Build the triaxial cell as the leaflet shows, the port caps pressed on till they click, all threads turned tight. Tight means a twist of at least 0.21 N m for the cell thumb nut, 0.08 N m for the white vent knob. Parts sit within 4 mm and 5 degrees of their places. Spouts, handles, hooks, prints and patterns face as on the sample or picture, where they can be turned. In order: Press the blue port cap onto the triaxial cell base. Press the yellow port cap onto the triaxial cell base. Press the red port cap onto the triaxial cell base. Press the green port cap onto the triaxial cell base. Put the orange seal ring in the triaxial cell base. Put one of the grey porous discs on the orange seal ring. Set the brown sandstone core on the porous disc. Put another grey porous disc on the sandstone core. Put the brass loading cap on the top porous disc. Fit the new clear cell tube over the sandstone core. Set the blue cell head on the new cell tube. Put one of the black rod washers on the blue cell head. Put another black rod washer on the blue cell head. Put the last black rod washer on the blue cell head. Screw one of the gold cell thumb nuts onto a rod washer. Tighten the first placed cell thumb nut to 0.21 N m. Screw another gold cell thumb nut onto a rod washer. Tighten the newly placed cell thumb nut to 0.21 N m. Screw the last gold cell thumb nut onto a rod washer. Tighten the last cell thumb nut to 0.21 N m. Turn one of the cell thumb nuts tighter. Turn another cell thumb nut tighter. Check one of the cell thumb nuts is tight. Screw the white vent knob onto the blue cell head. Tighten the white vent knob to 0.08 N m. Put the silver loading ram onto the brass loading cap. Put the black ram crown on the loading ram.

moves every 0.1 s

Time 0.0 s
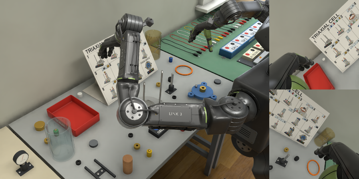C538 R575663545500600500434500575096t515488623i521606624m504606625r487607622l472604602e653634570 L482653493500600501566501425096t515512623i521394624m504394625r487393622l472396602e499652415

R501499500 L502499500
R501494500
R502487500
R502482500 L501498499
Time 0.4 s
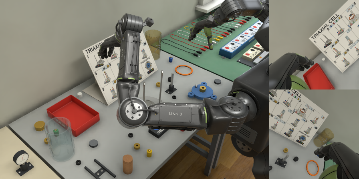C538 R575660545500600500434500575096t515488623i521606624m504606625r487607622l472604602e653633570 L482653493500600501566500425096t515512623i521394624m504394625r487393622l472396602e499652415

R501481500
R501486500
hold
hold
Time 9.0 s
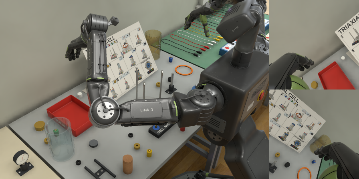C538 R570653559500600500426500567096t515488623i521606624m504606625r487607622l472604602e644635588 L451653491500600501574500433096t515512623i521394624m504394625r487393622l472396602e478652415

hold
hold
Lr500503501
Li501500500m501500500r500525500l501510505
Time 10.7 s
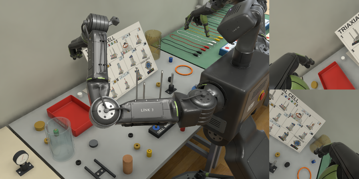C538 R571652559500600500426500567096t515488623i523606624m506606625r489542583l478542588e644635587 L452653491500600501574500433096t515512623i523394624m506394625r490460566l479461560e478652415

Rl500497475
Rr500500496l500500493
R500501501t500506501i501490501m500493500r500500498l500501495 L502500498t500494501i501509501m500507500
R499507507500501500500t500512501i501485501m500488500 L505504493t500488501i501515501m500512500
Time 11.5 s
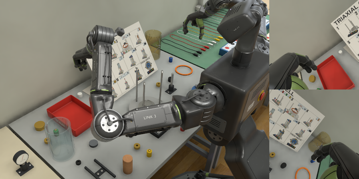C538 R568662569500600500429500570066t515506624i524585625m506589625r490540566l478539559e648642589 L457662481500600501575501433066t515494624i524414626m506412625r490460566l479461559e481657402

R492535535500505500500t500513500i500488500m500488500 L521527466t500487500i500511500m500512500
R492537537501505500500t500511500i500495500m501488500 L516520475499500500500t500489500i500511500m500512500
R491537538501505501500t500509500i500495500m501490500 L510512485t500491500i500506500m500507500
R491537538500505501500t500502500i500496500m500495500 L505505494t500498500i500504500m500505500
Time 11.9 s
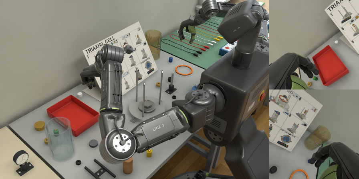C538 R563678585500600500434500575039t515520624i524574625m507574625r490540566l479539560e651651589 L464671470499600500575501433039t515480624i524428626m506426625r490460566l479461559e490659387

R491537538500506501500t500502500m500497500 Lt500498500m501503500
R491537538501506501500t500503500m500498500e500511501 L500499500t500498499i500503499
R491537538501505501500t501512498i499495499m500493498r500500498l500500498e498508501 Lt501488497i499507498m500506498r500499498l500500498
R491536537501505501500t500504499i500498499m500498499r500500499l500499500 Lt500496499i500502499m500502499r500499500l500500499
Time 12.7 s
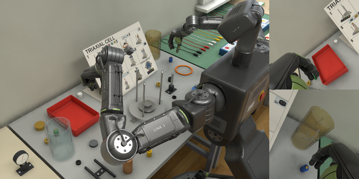C538 R554711619499600499448500585032t515523624i524570625m506571625r490540566l479539560e646661591 L464671470500600500575500433029t515475624i523431625m506430625r490460565l478461559e490659387

R492531531501504500500
R495525520501503501500
R498517509501502501500
R500508502
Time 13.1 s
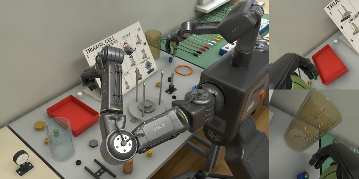C538 R552723628499600500452499587033t515523624i524571625m506571625r490540566l479539560e641666592 L464671470500600500575500433033t515477625i523430625m506429625r490459566l478461559e490659386

hold
hold
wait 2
R500498500
R499497500
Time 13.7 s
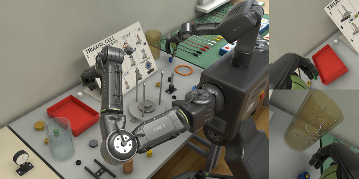C538 R552724628498600500452499588033t515523624i524571625m506571625r490540566l479539560e641666592 L464671470500600500575500433033t515477625i523430625m506429625r490459566l478461559e490659386

L502498499
hold
R501499499
hold
R501500499
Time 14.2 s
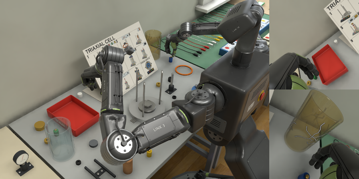C538 R551723628498600500452499588033t515523624i524571625m506571625r490540566l479539560e641666592 L465671470500600500575500433033t515477625i523430625m506429625r490459566l478461559e490659386

R501505500
R502511500
R503517501
R503520501e498504500
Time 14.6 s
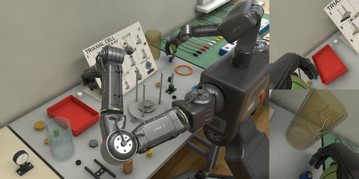C538 R552728629498600500452499588033t515523624i524571625m506571625r490540566l479539560e640668592 L465671470500600500575500433033t515477625i523430625m506429625r490459566l478461559e490659386

R502517500
R501510499
R501505499
hold
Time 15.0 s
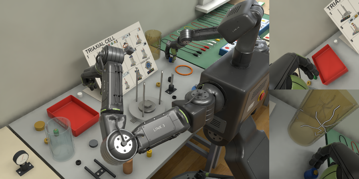C538 R552734629498600500452499588033t515523624i524571625m506571625r490540566l479539560e640669592 L465671470500600500575500433033t515477625i523430625m506429625r490459566l478461559e490659387

hold
Rt500501500m500499500 L501500499500501500500
Rt500505500i500496500m500495500 L506504497500505500500
L512510494500511500500
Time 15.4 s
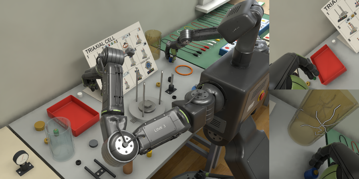C538 R552734629498600500452499588028t515525624i524569625m506568625r490540566l479539560e640669592 L466673469500600500571500429033t515477625i523429625m506429625r490459566l478461559e491659385

Rt500504500i500496500m500495500 L520517490500519500500
Rt500503500i500496500m500495500 L526524487500525499500
Rt500503500i500496500m500495500 L530528486500529499500
Rt500503500i500496500m500495500 L532529485500531499500
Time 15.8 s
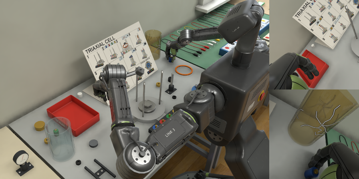C538 R552734629498600500452499588019t515529624i524564625m506562625r490540566l479539560e640669592 L477684464500600500539500408033t515477625i523429625m506429625r490459566l478461559e502657373

Rt500504500i500495500m500495500 L533530485501532499500e529493477
R501499500t500499500m500495500 L533530485501532499500e524496483
Rt499500500i500499500m500499500 L533530484500532499500e519497487
Rt500506499i500499500m500499499 L533530484500532499500e514498491
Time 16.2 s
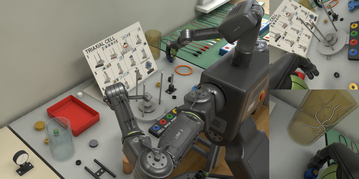C538 R552734629498600500452499588017t515528625i524561626m506560626r490540566l479539560e640669592 L491697457500600500493500400033t515477625i523429625m506429625r490459566l478461559e513655365

Rt501512497i499498499m500498498r500500497l500500498 L532529485500532499500e508499495
Rt501513496i499495498m499495497l501500497 L532529485500532499500e504500497
R500498500t501511497r500500497 L532530484500532500500
R500494500i499493498m500493498r500500497l501501497 L531529485501532500500
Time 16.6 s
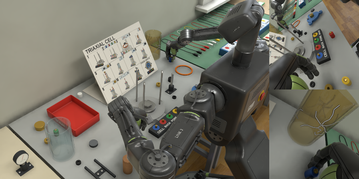C538 R552734629498600500452499588014t516531624i524562625m506560625r490540563l479539557e640669592 L505711451500600500448500415033t515477625i523429625m506429625r490459566l478461559e516654363

R500488498r500500497 L530528486501531499500
R501484494500499500500t501511497m500494498r500500497l500500498 L528527487500528499500
R501479482500497500500r500500497l500500498 L519523491500518500500
R501476468499496500500 L509517496500508500500
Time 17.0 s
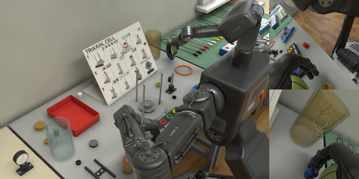C538 R552726623498600500449499586014t516531624i524561625m506559625r490540559l479540554e642667592 L515722447501600500422501437033t515477625i523429625m506429625r490459566l478461559e512655365

R501474459499495500500r500501498l500501498 L503508498500503500500
R502474456500494500500 L500502499
R502474455500494500500
R502474455499494500500r499501498l500501499
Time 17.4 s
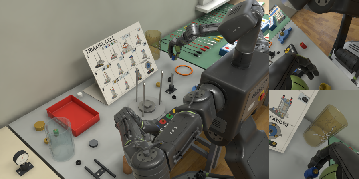C538 R553715604498600500442499581014t516531624i524561625m506559625r490541558l479541552e646664591 L516724447501600500421501438033t515477625i523429625m506429625r490459566l478461559e511655366

R501474455499494499500e499489501
R501475455499494499500e496489502
R501475455499494500500r500502499l500501499e494489501
R501474456499493500500
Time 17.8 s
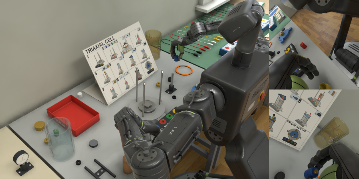C538 R554704584498600499435499576014t516531624i524561625m506559625r490542556l478542551e645659591 L515724447501600500421501438033t515477625i523429625m506429625r490459566l478461559e511655366

R501474456500493499500
R501475456500494499500
R499474457499494500500
R498475457499494500500
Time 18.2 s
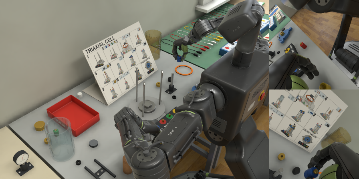C538 R555693564499600499428500569014t516531624i524561625m506559625r490543556l478542551e638654593 L515724447501600500421501438033t515477625i523429625m506429625r490459566l478461559e511655366

R496476456499494500500e465479499
R493478456500494499500e460475498
R491480455500494499500
R490482454500493500500
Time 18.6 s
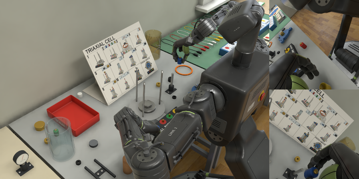C538 R552684543500600499421500562014t516531624i524561625m506559625r490543556l478542551e621644591 L515724447501600500421501438033t515477625i523429625m506429625r490459566l478461559e511655366

R489485453499493500500
R488487453499494500500e454470480
R485490454500494500500e457465474
R483492455500494500500e457473472
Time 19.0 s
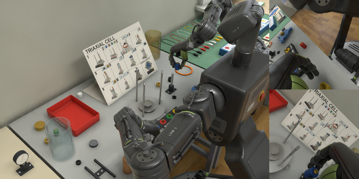C538 R546679522500600499416501554014t516531624i524561625m506559625r490543556l478542551e600632583 L515724446501600500421501438033t515477625i523429625m506429625r490459566l478461559e511655366

R480495456499494500500e456484470
R477497457499493500500e458489469
R476499457500493500500
R475500457500494501500
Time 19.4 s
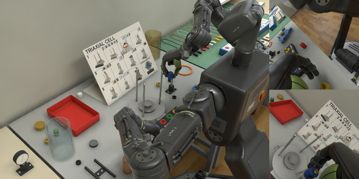C538 R537678502502600499411502545014t516531624i524561625m506559625r490543556l478542551e581626568 L515724446501600500421501438033t515477625i523429625m506429625r490459566l478461559e511655366

R475503458499494501500
R476507460499494501500e474493464
R479516464499495501500e483483462
R482526471500496501500e485487465
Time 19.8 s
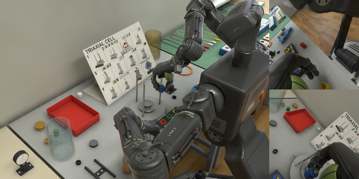C538 R527684484501600498408502538014t516531624i524561625m506559625r490543556l478542551e570622552 L515724446501600500421501438033t515477625i523429625m506429625r490459566l478461559e511655366

R488537481500497501500e480510477
R494545490e478528488
R498550497499499500500e478544498
R500551500t500511497e479559504 L501499501
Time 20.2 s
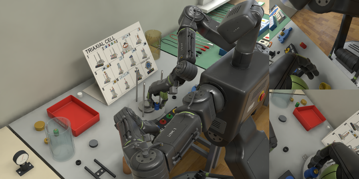C538 R524704480502600498407502536014t516531624i524561625m506559625r490543556l478542551e561632546 L515724446501600500421501438033t515477625i523429625m506429625r490459566l478461559e511655366

R502549501e484564506
R503545501e491562505
R502534500e496550502 Le501503499
R502521500e499536500
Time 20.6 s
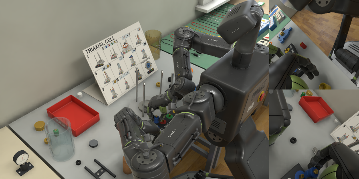C538 R524722480501600498407502536014t515531624i524561625m506559625r490543556l478542551e556658548 L515724446501600500421501438033t515477625i523429625m506429625r490459566l478461559e512656366

R501509500e500517501
hold
R501499501
hold
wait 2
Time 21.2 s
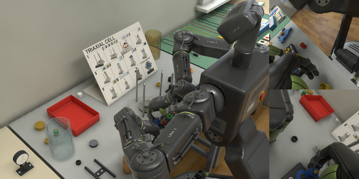C538 R524723480501600498407502536014t515531624i524561625m506559625r490543556l478542551e556662548 L516724446501600500421501438033t515477625i523429625m506429625r490459566l478461559e512656366

R501499501 L501499501
L501499502
R501500501
hold
hold
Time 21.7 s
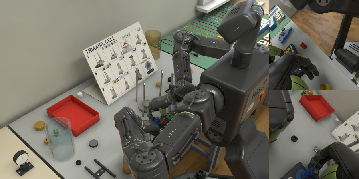C538 R524724480501600498407502536014t515531624i524561625m506559625r490543556l478542551e557663548 L516724447501600500421501438033t515477625i523429625m506429625r490459566l478461559e511656366

hold
R502502499500499500500t501520494i498490497m500491496r500500501l501499501e500507500 L500504500
R503506498500499501500t503531487i497484494m499485493e500514498 L500511500500499501500
R502510499t504535484i497482492m499483491e500515497 L500517500
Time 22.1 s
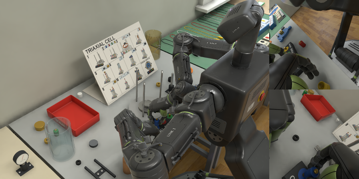C538 R525726480500600498407501536013t515532624i523561625m506559625r490543557l478541552e557665548 L515727447500600500422500438033t515477625i523429625m506429625r490459566l478461559e511656366

R501512500t504535484i497481492e501515499 L501520499501499501500
R501513501m499483491r500500499l500500499e502517500 L501517500
R502513501e502517499 L501511501
R502513501e502516499 L501505501
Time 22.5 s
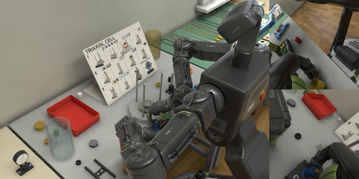C538 R524729479499600498407500536012t515532624i523560625m507559625r490543556l478541551e557672548 L515734446499600501422500437033t515477625i523429625m506429625r490459566l478461559e509657368

R502515501e503518499 L500501500
R503515501e502513499
Ri497483493e501508499
R503509501
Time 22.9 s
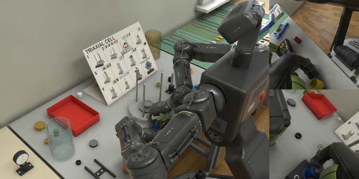C538 R524730480498600498407499536012t515532624i523560625m507558624r490543556l478541551e558675548 L515734446499600501422500437033t515477625i523429625m506429625r490459566l478461559e509657367

R503505501e502509499
R503501500e503512500
R502499500e502509500
R502498501e501505499
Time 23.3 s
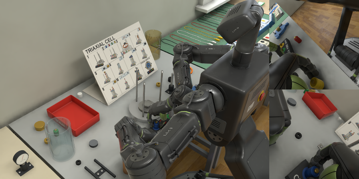C538 R524730480500600498407500536013t515532624i523561625m507559625r490543556l478541551e559678549 L515734446499600501422500437033t515477625i523429625m506429625r490459566l478461559e509657368

Re501503500
hold
hold
R502498500t503527489i498486495m498486493e500503499 Lt500494500i500504500m500504500
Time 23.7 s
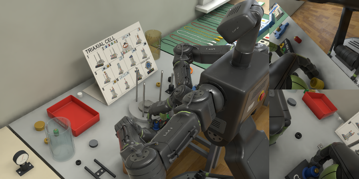C538 R524730480500600498407500536013t515532624i524561625m507559625r490543556l478541551e559679549 L515734446499600501422500437033t515477625i523430625m506429625r490459566l478461559e509657368

Rt501509497i499495498m499495498e501507499
R502497500t500499500i500501500m500501500e502509499 Lt500494500i500504500m500505500
Rt500497500i499503500m501503500e502509498 Lt500495500i500504500m500505500
R502497500t500495500i500504500m501505500e502509498 Lt500496500i500504500m500505500
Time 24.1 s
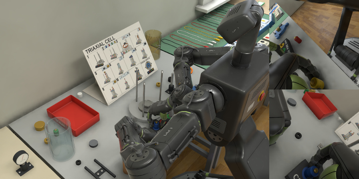C538 R524729480500600498407501536018t515530624i524564625m508562625r490543556l478541551e560682549 L515734446499600501422500437019t515469625i523435625m506435625r490459566l478461559e509657368

R502496500t500490500i500510500m500512500r500500503l500500503e501507498 Lt500495500i500504500m500505500
R501489500t500493500i500510499m499512499r500499504l500499503e499501498 Lt500500499i500504500m500500501
R501481501i500505500m499507500r500498507l501498506 Lt500498499i501500500m500501500
R504469504i500499500m499501500r500499504l500499503e496484502 Lt501493498i500502499m500503498r500500499
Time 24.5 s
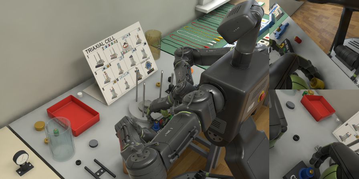C538 R525723480500600498407501536036t515522624i524573625m507573625r490541561l478540555e560683548 L515734446499600501422500437018t515469624i524437626m506437626r490459566l478461559e509657367

R509458508r500500504e494464506 Lt501488497i499503499m500505498r500500497l501500497
R518456515t500501500m500498500r500500502l500500502e498450516 Lt501491498m500504498
R525459521m500499500r500500502e505445520 L501499501r500500497
R529461524r500500502e513441524 L501497501r500500497l501500498
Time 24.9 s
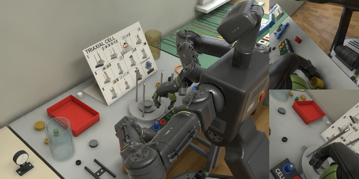C538 R533705487500600498407500536033t515523624i524571625m507571625r490541564l478540558e560664555 L515734446500600501422500437016t515467624i523437625m506437625r490459562l479461556e509657368

R530463526r500500502l501500501e520439524 L501495501i500504499l500500498e502498500
R529466529r500499501l501500501e530442526 L501489501t501492498r500500497l500500498
R524469534r500499501e542444530 L501483505r500500497l500500498
R518474540l500499501e552460535 L503477517499498500500t501491498l500499498
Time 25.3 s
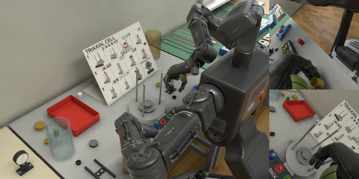C538 R544691500499600499406500535033t515523624i524571625m507571625r490540566l479540559e573639567 L515729448500600501423500437015t515467624i524437625m506437625r490460559l479461554e510656367

R512478546e556484538 L505471530500497500500i499505498m500505498r500499497l500499498
R506484551 L508473539500497500500
R503490554 L511478545500497500500l500499499
R500495553 L515484548500496500500t501490497i499504499r499499499l500499499
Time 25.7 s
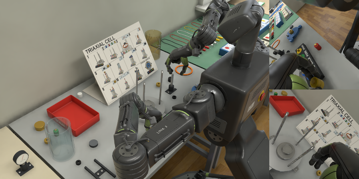C538 R546685523499600499406500535033t515523624i524571625m507571625r490540566l479539559e599638584 L519718466500600501425500433015t515467625i524437625m507437625r490459557l478459552e499661376

R498497553 L519489549500496500500
R497499552e547524516 L523493548500496500500t501489497i499505499r499499499l500499499
R496500551500500500500 L528495546500496500500r500499499
R495502550 L533497543501496500500e475510562
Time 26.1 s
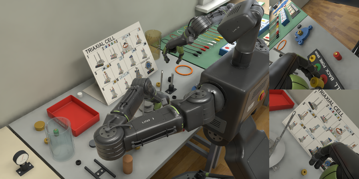C538 R543684546499600499406499535033t515523624i524571625m507571625r490540566l479539559e620647592 L529716487500600500429500430015t515467624i524437625m507437625r490458556l478458551e483668400

R495504545500500500500 L535498541501496500500r500499500e480508563
R498510527 L535499539501496499500e487509564
R500513510 L534500537500497499500e493510564
R500509501 L531506532500497500500e499511558
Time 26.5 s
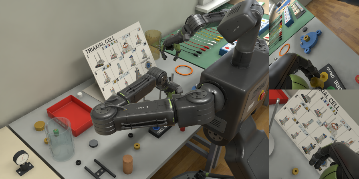C538 R542689557499600499406499535033t515523624i524571625m507571625r490540566l479539559e628652593 L544716504500600499432500427015t515467624i524437625m507437625r490457556l478458551e476672429

L525512527501497500500
L515516515
L505515504
L500509499
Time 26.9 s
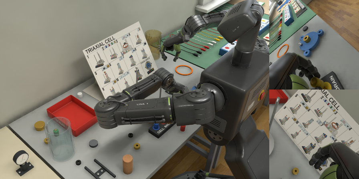C538 R542689557499600499407499536033t515523624i524571625m507571625r490540566l479539559e628653593 L549723510500600500434500425015t515467624i524437625m507437625r490457556l478458551e478677441

hold
L500500499
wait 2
R501499499
R501499498 L500499498
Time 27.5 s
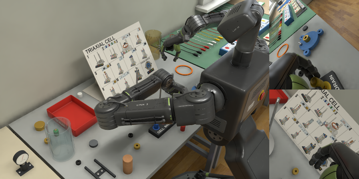C538 R542689557499600499407499536033t515523624i524571625m507571625r490540566l479539559e628653593 L549723510500600500434500425015t515467624i524437625m507437625r490457556l478458551e478678441

hold
R500499498 L500499498
hold
hold
hold
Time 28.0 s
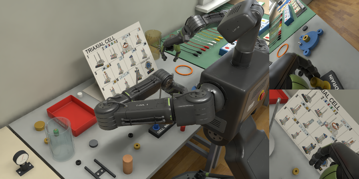C538 R542689557499600499407499536033t515523624i524571625m507571625r490540566l479539559e628653593 L549723510500600500434500425015t515467624i524437625m507437625r490457556l478458551e478678440

L500503498t501481493i498510497m499509497r500500501l501501501
L500508498500499500500t503470486i498516494m499515493
L500510498t504466483i497517493m499516492
L501511499i497518493m499517492r500500499
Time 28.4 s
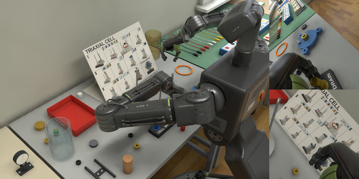C538 R542689557499600499407499536033t515523624i524571625m507571625r490540566l479539559e628653593 L549726509500600500434500425013t515465624i524437625m506438625r490457557l479459552e478679439

L501512499t504467485l500499499
L501512499
L501511499t505467484
L501514499
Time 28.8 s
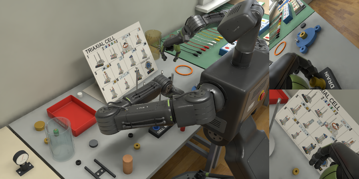C538 R542689556499600499407499535033t515523624i524571625m507571625r490540566l479539559e628653593 L549730509501600501434501425013t514466624i523438625m505439624r490457556l478458551e479682438

L501513499
L500510499
L500506499t505464483i498515494
L500502499
